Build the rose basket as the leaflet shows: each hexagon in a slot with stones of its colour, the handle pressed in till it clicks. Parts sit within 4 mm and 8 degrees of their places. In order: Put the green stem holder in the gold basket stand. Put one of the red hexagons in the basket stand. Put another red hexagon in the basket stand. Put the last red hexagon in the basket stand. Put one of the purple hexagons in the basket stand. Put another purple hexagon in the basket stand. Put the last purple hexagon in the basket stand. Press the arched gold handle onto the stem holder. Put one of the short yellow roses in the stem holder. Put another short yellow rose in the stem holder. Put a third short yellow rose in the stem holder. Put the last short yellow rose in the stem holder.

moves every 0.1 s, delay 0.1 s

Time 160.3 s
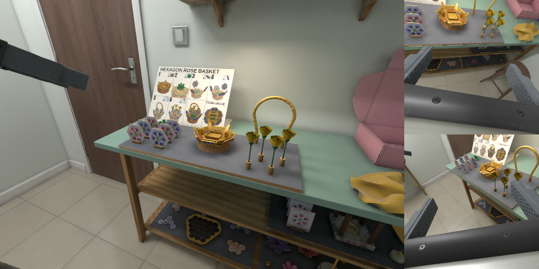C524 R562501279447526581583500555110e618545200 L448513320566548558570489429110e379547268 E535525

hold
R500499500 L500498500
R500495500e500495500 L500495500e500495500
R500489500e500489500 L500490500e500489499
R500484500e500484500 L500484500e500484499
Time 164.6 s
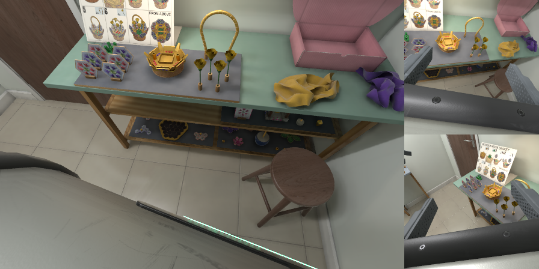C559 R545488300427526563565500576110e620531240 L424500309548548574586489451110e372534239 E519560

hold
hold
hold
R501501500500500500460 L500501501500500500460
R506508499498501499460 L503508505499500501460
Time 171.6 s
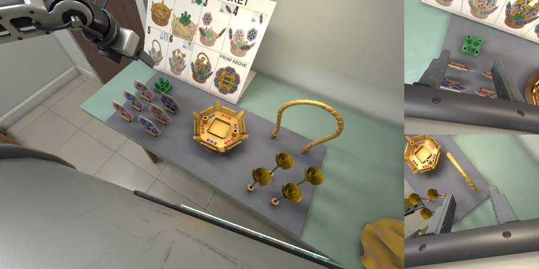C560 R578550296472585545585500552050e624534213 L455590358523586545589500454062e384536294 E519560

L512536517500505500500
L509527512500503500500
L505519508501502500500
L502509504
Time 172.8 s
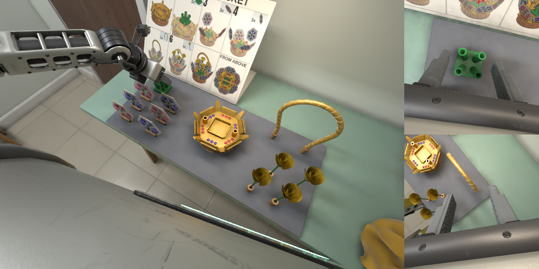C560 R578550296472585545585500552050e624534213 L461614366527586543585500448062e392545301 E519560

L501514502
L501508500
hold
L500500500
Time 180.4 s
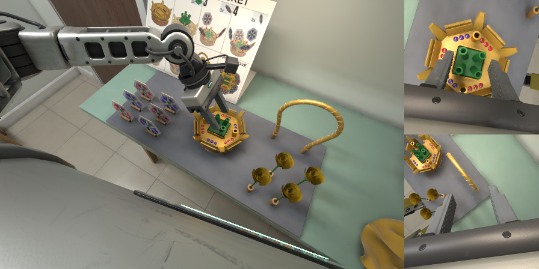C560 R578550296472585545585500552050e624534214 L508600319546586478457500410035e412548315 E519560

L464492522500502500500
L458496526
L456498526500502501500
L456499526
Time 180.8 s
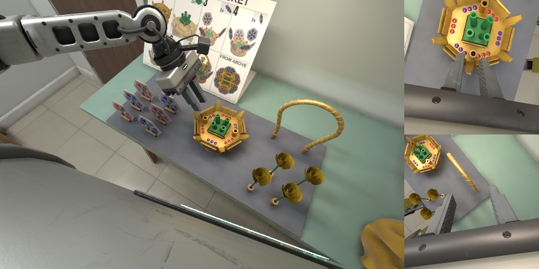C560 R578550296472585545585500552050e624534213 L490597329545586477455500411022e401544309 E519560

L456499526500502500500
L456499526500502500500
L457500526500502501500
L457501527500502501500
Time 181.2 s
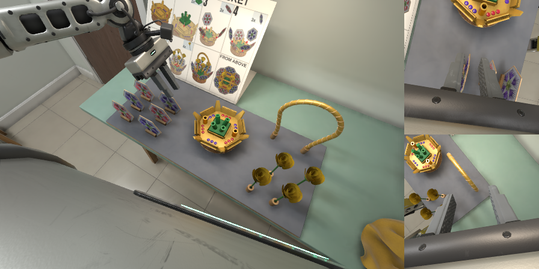C560 R578550296472585545585500552050e624534213 L471597340544586476453500412022e395541304 E519560

L457501527500502501500
L456502526500502501500e497493499
L457502525501502500500e499495501
L462503523501502500500
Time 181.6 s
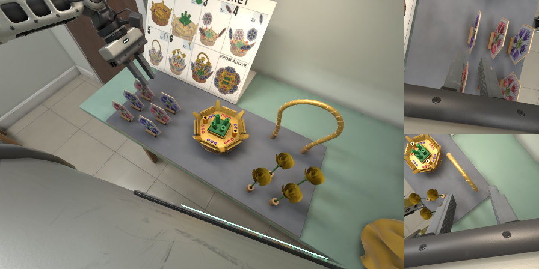C560 R578550296472585545585500552050e624534213 L452598351543587475450500413022e393539303 E519560

L468505520
L477506515
L485506509
L493504504500500501500
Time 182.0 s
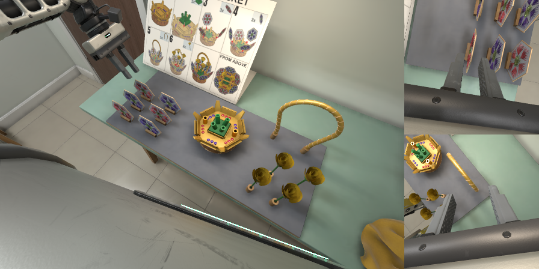C560 R578550296472585545585500552050e624534213 L441600358543587475449500414022e395540305 E519560

hold
L500500500
hold
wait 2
L504509498
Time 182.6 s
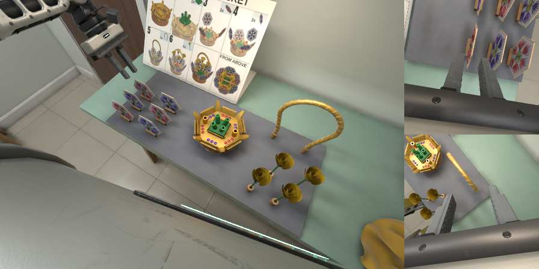C560 R578550296472585545585500552050e624534213 L441600358542587475449500414022e395540305 E519560

L509518495
L512524493
L512524493
L509520494
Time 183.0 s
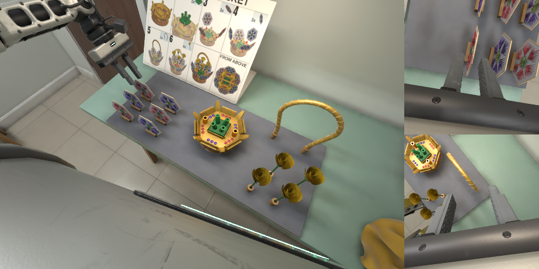C560 R578550296472585545585500552050e624534213 L445608356542587475449500414022e396543305 E519560

L507515496
L504508497500501499500
L502503499
hold
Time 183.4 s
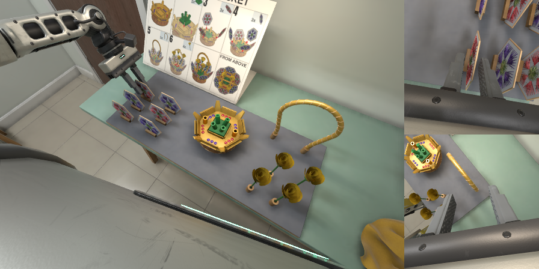C560 R578550296472585545585500552050e624534213 L447613354543587474448500414022e397545305 E519560

L500500500500500500478
hold
hold
hold
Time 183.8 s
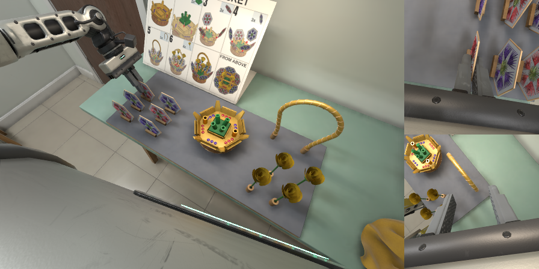C560 R578550296472585545585500552050e624534213 L447613354543587474448500414004e397545305 E519560

hold
hold
L500490500
L502480500500500501500
L513474498498499502500
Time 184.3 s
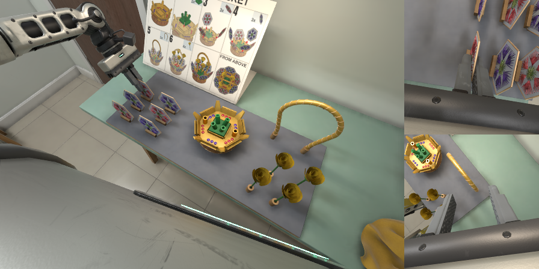C560 R578550296472585545585500552050e624534213 L448609354542587474448500414004e396544305 E519560

L525473496495499503500
L538476494493500504500
L546481492492500504500
L550486490491499505500
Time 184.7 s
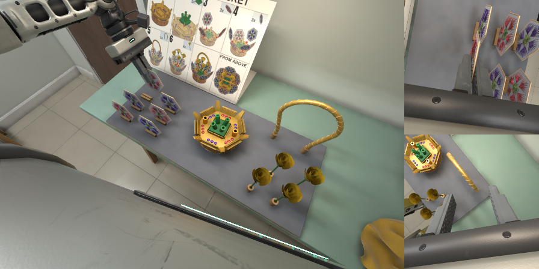C560 R578550296472585545585500552050e624534213 L463599352538586467450489414004e403542311 E519560

L551489490490498505500e535500521
L551492491490499505500e540499521
L551494490490499505500
L552496489490499506500
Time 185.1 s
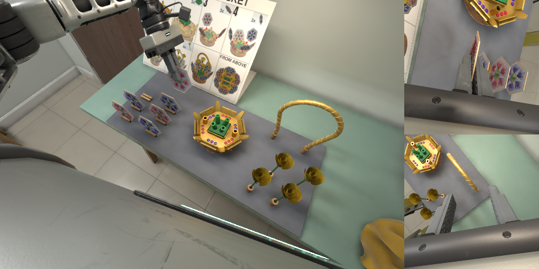C560 R578550296472585545585500552050e624534213 L485596348532583454453472416004e419543319 E519560

L552497489490499506500
L552499489491499505500
L550502488492499504500
L545505488493499504500
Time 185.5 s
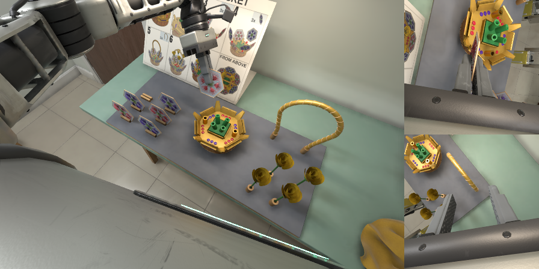C560 R578550296472585545585500552050e624534213 L507595343526578443457457421004e442544324 E519560

L539507488494499503500
L527509490496499502500
L514511491
L505507495
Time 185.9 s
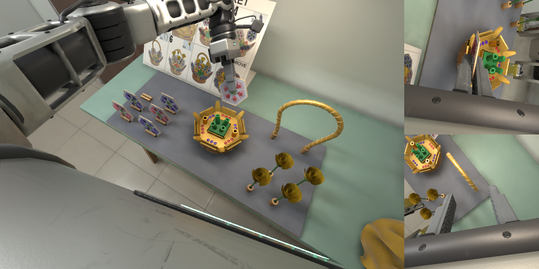C560 R578550296472585545585500552050e624534213 L519599339524575439459450423004e455546322 E519560

L501502499500500500500
hold
hold
L500500500
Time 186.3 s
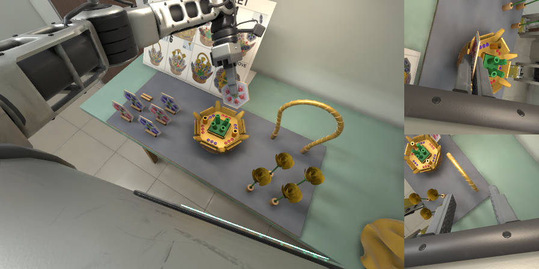C560 R578550296472585545585500552050e624534213 L520600338524575439459450423004e456547322 E519560

L500502499
L499504498
L498505498
L498505498
L498505498
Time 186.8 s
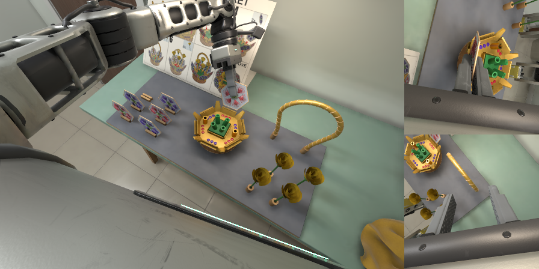C560 R578550296472585545585500552050e624534213 L519601338524575439459450423004e455548322 E519560

L499505498
L499505498499500500500
L499505498
L499505498
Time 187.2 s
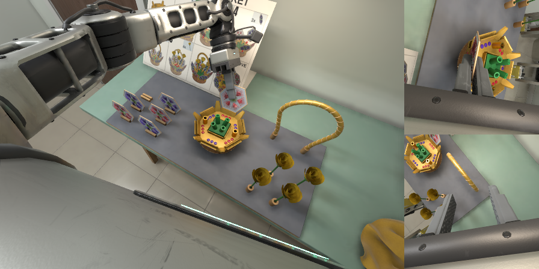C560 R578550296472585545585500552050e624534213 L519603337524575438459450424004e455549322 E519560

L499505498
hold
hold
hold
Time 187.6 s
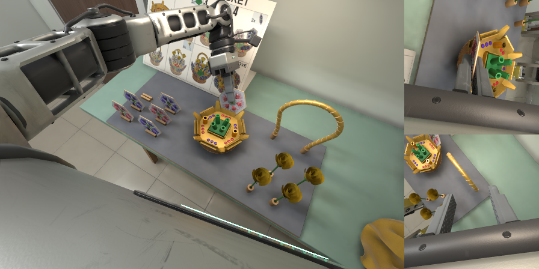C560 R578550296472585545585500552050e624534213 L518605336524575438459450424004e454550321 E519560

L500500500501500500512
hold
L500500500500500500500
L500500500
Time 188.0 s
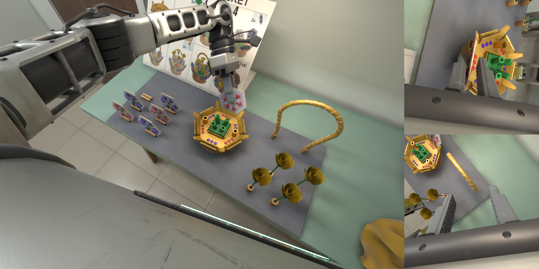C560 R578550296472585545585500552050e624534213 L518605336524575438460450423016e454549321 E519560

hold
hold
L500492505
L500483511
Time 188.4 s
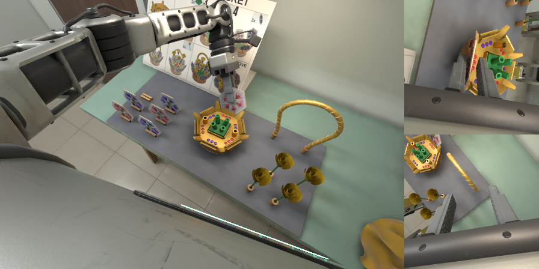C560 R578550296472585545585500552050e624534213 L518604337524575438459450424016e454549322 E519560

L500477515
L499475518501500500506
L494474524503500499500
L486474528505501498500
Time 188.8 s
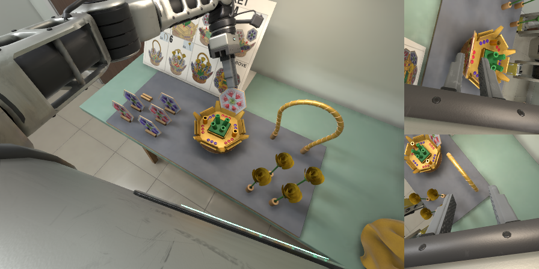C560 R578550296472585545585500552050e624534213 L517593345524576440459452423022e458542323 E519560

L474478526507501498500
L464483519509501498500
L459491506509501497500
L459498494509502496500
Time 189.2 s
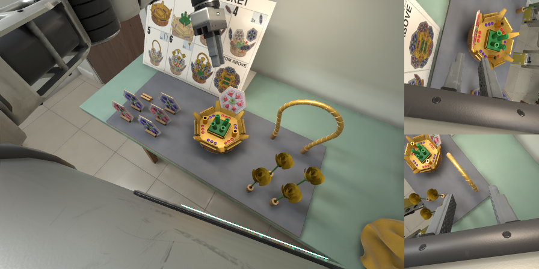C560 R578550296472585545585500552050e624534213 L503586353526582449456463418022e443538325 E519560

L458504486510502497500
L457506482510502496500
L456507480510502496500
L456508480511502496500
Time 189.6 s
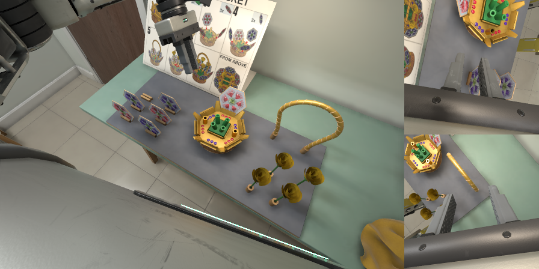C560 R578550296472585545585500552050e624534213 L485588345530587462452479415022e415539318 E519560

L455509481510502496500e446495470
L454509482509502497500e451493467
L458509484508501497500e458491467
L463509486507501498500e466491469
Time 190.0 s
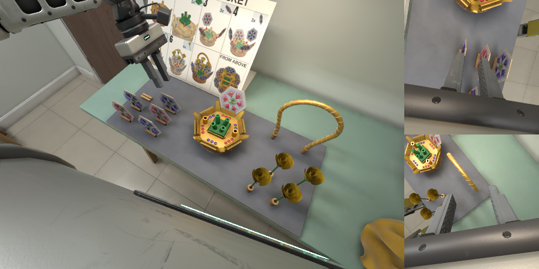C560 R578550296472585545585500552050e624534213 L465592338534591474450494414022e393536304 E519560

L472509490505501498500e477495476
L482510493503501499500
L491508496
L497504499
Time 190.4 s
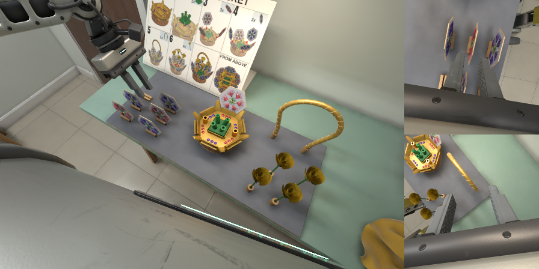C560 R578550296472585545585500552050e624534214 L457595334535591479449500414022e386534296 E519560

hold
hold
L501501499
L504509497
L507518495
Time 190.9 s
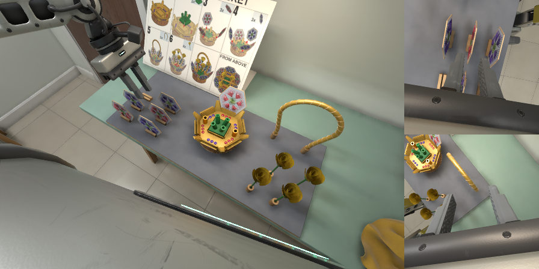C560 R578550296472585545585500552050e624534214 L457596334535591479449500414022e386535297 E519560

L509524495500500499500
L509525495501500499500
L508521495
L507516496
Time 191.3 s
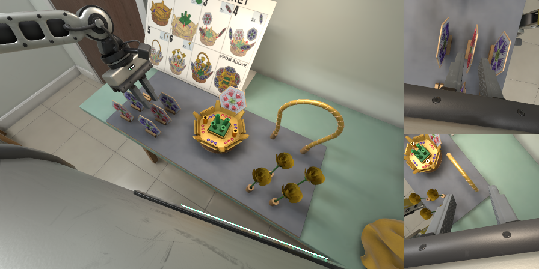C560 R578550296472585545585500552050e624534214 L461606332536591479449500414022e388538298 E519560

L504509498
hold
hold
L500499500500500500478
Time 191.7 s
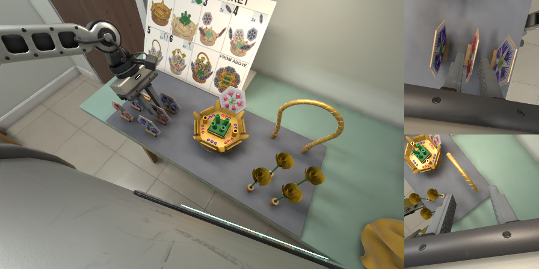C560 R578550296472585545585500552050e624534214 L462609331536591479449501414022e389539299 E519560

hold
L500500500
hold
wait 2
L500491500
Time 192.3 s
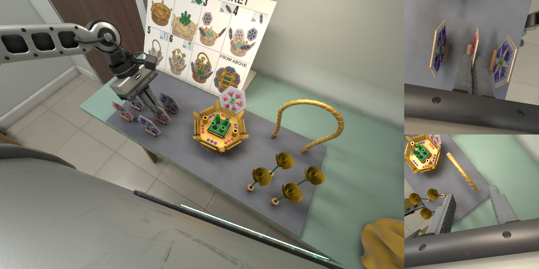C560 R578550296472585545585500552050e624534214 L462609331536591479449501414004e389539299 E519560

L500481500
L500476500500499500500
L502475499501498500500
L510470498503494500500
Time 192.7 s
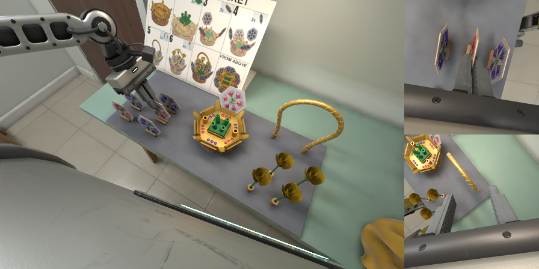C560 R578550296472585545585500552050e624534214 L462602331536591480450501413004e387537297 E519560

L519467495504491500500
L530470492506487500500
L538475490508485500500
L541481488508484500500
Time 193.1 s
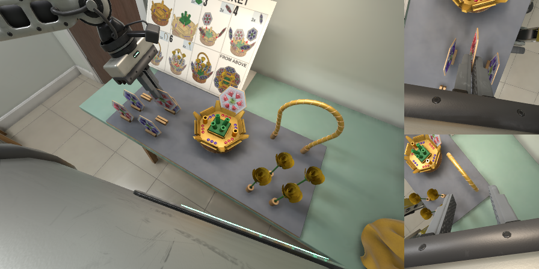C560 R578550296472585545585500552050e624534214 L472589328537593493464508407004e389535300 E519560

L540486487508484500500e520500521
L538490486508483500500
L536492485508483499500
L535495483508483499500
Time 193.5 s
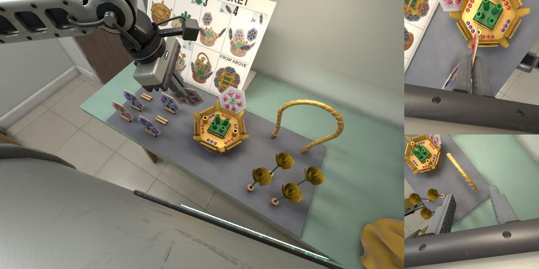C560 R578550296472585545585500552050e624534214 L489583323536592514487520403004e399536310 E519560

L534496482508483500500
L533498480508483500500
L532499479508484500500
L530502476508484500500
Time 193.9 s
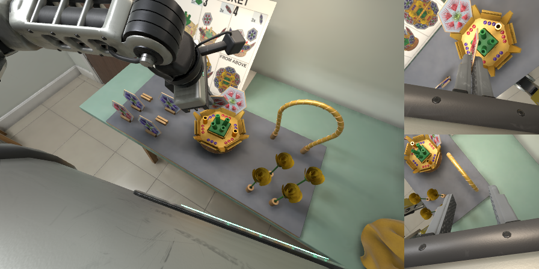C560 R578550296472585545585500552050e624534213 L504582315530589533510532406004e423541321 E519560

L529504473508483499500e575502512
L528508469508483499500e581492505
L526513467508484500500e583485497
L521521471507486500500e572489489
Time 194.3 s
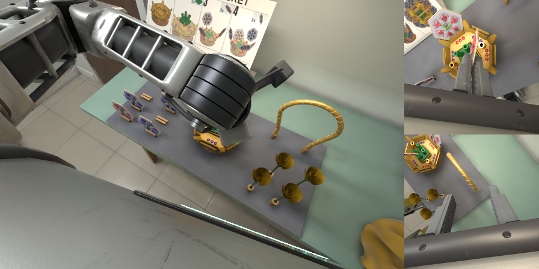C560 R578550296472585545585500552050e624534214 L516584303520584551533543416004e457539324 E519560

L514526478506488500500e555495486
L506524489503491500500e533496489
L500519498502495500500e515495495
L499511502e504496499
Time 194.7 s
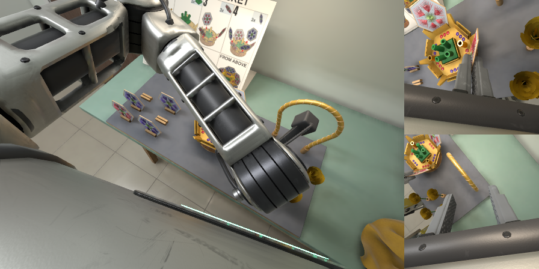C560 R578550296472585545585500552050e624534214 L521594295511579560545550426004e473536319 E519560

Le501497500
hold
hold
L499501500500499500500
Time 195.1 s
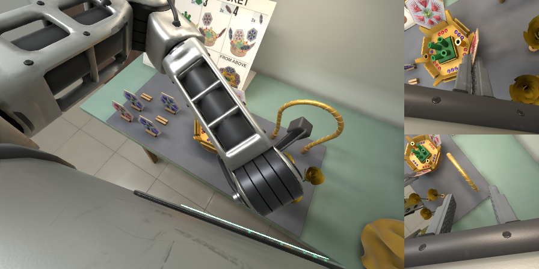C560 R578550296472585545585500552050e624534213 L521596296511579560546550426004e474536319 E519560

L498503501e500497501
L497504502e501491501
L498504502e501491501
L499505501499500500500e501494500
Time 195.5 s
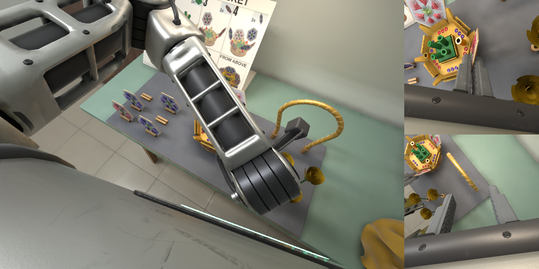C560 R578550296472585545585500552050e624534213 L520597296510579561546550427004e474533319 E519560

L499505502e500493501
L499505502e502492500
L499505502e503493499
L499505502e501496500
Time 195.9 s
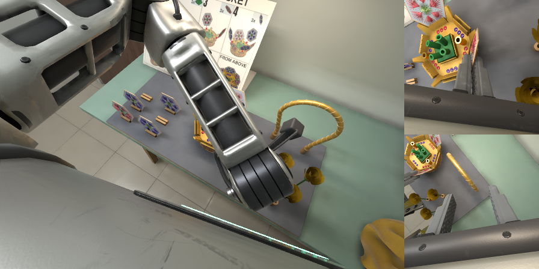C560 R578550296472585545585500552050e624534213 L520600297510579560546550427004e475531319 E519560

L498505502e500498500
hold
L499501500
L500501500
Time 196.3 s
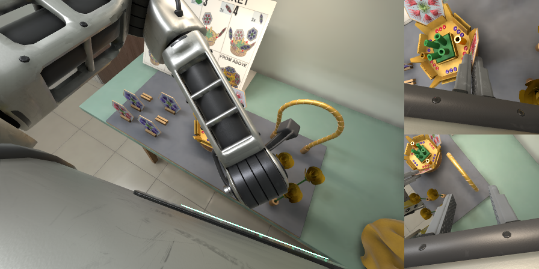C560 R578550296472585545585500552050e624534214 L519601298510579560546549427004e475530319 E519560

hold
hold
L500500500500500500512
hold
hold
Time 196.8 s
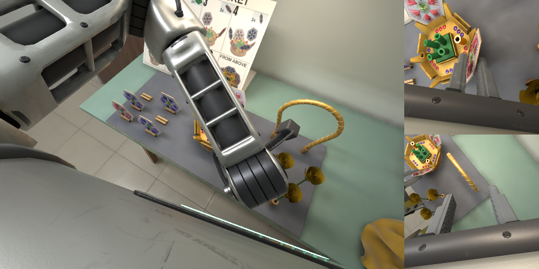C560 R578550296472585545585500552050e624534214 L519601298510579560546550427016e475530319 E519560

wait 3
L501491495
L501482489e510485496
L497478485500497499500e514476493
L490480484500493498500e515470492
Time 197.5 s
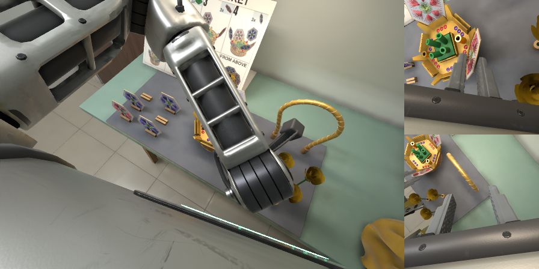C560 R578550296472585545585500552050e624534213 L519596295510579560547549427016e478524318 E519560

L478485489500488496500e509472493
L469491496501484495506e502476497
L467496504501482495500e496483499
L469498509500482495500e490483502
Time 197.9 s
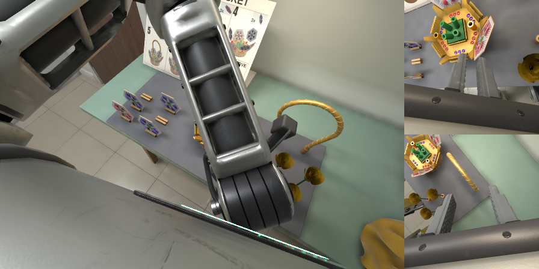C560 R578550296472585545585500552050e624534213 L509590291503578562563546438022e480514316 E519560

L471499513500482495500e484490505
L474499515501482495500e480496509
L476500516500482495500
L478500516500482494500
